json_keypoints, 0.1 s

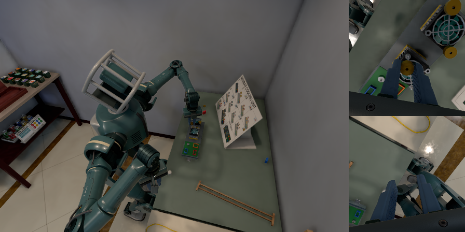R 302 -278 274, 0 0 -100, -74 -67 1, 31. L 363 243 132, 0 0 -100, 90 44 0, 19. Base. Camera 492 -600 1011, -20 69 -69, 97 26 -2
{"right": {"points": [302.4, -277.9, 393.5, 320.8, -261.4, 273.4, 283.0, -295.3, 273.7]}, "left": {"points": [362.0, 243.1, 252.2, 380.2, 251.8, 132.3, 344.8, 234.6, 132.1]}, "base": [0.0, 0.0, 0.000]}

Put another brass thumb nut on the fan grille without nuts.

{"left": {"points": [362.1, 243.6, 249.0, 371.8, 248.1, 129.0, 353.5, 239.2, 129.0]}}
